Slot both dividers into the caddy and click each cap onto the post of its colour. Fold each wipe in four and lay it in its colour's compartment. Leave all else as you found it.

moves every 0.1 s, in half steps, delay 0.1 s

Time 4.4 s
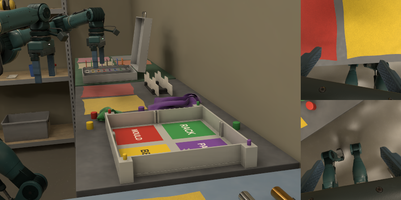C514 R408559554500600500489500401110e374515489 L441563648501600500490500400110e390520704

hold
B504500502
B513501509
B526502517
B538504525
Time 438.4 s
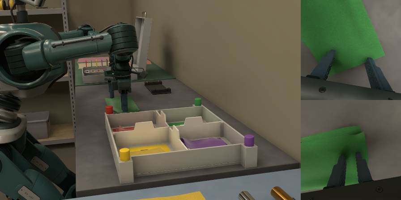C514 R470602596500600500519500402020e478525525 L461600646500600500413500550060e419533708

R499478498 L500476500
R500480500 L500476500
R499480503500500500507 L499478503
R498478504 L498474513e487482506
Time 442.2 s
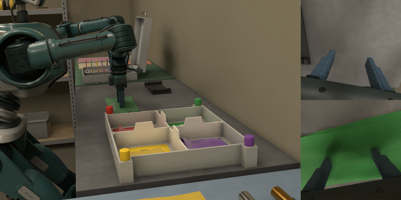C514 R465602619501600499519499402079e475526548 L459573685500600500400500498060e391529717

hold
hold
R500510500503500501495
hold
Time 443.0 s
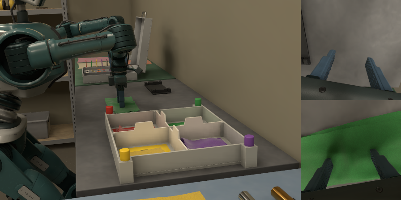C514 R466602618501600499519499402070e475526548 L459573685500600500400500498060e391529717

hold
hold
R498512501501500502495
hold
R500510500
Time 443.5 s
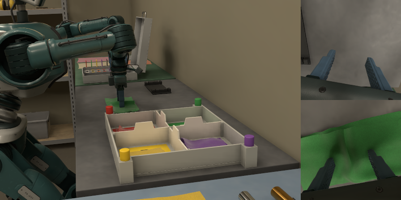C514 R465602619501600499519499402065e475526548 L459573685500600500400500498060e391529717

hold
R500512500503500501496
hold
hold
hold
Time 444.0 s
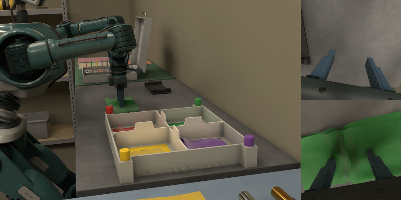C514 R465602619501600499519499402062e475526548 L459573685500600500400500498060e391529717

R500512500503500501496
hold
R499510503
hold
R499512503501500502496
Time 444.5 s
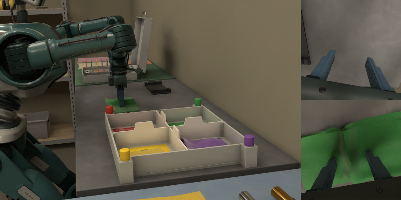C514 R466602619501600499518499402058e475526548 L459573685500600500400500498060e391529717

hold
R500512500
hold
R500512500503500501496
hold
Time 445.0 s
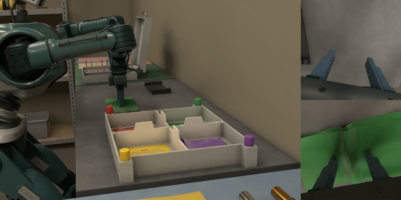C514 R466602619500600499518499402050e475526548 L459573685500600500400500498060e391529717

hold
hold
R498512501503500501495
hold
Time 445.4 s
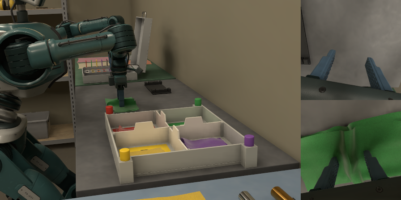C514 R466602619501600499518499402045e475526548 L459573685500600500400500498060e391529717

hold
hold
R498512501501498502496
hold
hold
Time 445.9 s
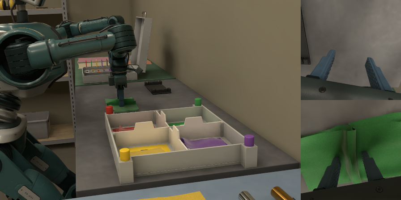C514 R466602619500600499519499402042e475526548 L459573685500600500400500498060e391529717

hold
hold
hold
R500512500503500501496
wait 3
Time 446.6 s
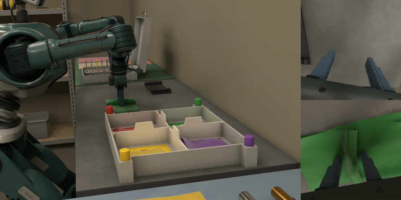C514 R466602618501600499519499402038e475526548 L459573685500600500400500498060e391529717

R499512503501500502496
hold
hold
R498510501
R498510501503500501495
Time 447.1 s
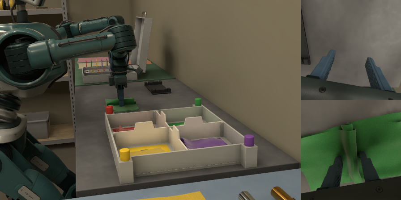C514 R466602619500600499519499402034e475527548 L459573685500600500400500498060e391529717

R498512501
R500512500
hold
R500512500501500502496
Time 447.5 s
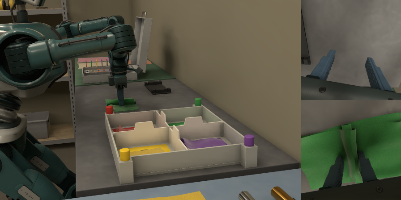C514 R465602619500600499519499402029e475527548 L459573685500600500400500498060e391529717

hold
hold
hold
R498512501502500499496
hold
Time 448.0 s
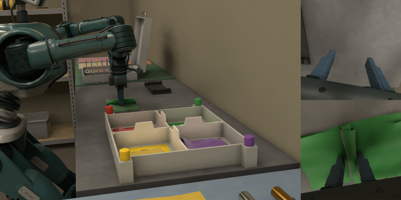C514 R466602618500600499519499402022e475526548 L459573685500600500400500498060e391529717

R498512501501500502500
hold
R498512501501500502495
hold
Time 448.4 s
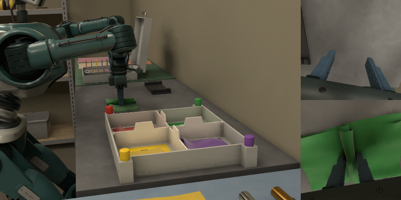C514 R466602619500600499519499402018e475527548 L459573685500600500400500498060e391529717

hold
hold
R498512501501500502496
hold
hold
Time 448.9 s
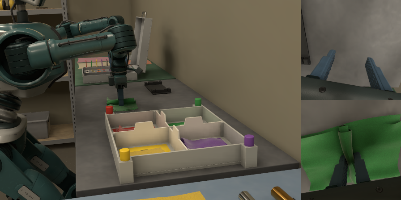C514 R465602619500600499519499402015e475527548 L459573685500600500400500498060e391529717

hold
R500512500503500501495
hold
R499510503
hold
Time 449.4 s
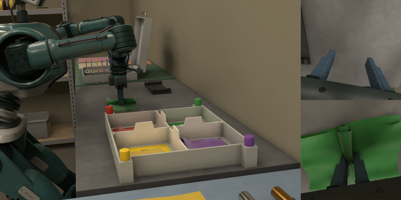C514 R466602618500600500519500402013e475527548 L459573685500600500400500498060e391529717

R498512501500500500495
R500512500
hold
hold
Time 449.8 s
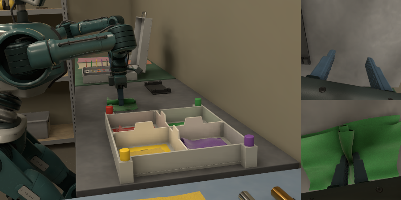C514 R466602619501600500519500402012e475527548 L459573685500600500400500498060e391529717

R500512500501500502494
hold
R499512498
hold
hold
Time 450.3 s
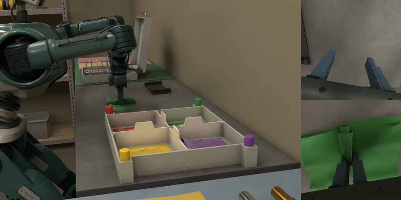C514 R465602619500600501519500402009e475527547 L459573685500600500400500498060e391529717

R499510498
R499508498
hold
R499506498
R500504500
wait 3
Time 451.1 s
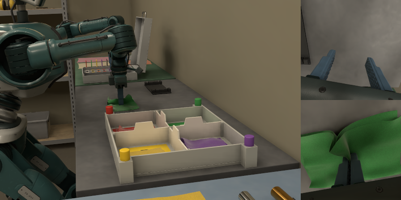C514 R465602619500600500519500402003e475527547 L459573685500600500400500498060e391529717

R499500498
R499496498
R500490500
R500484500
R500482500
R500480500e497482499
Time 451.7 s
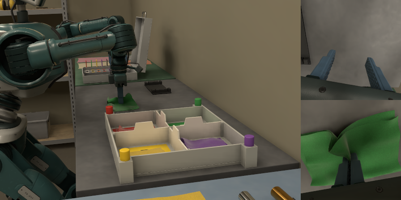C514 R465599619500600500518500402003e475525547 L459573685500600500400500498060e391529717

R500478500
R500478500
hold
R500496500
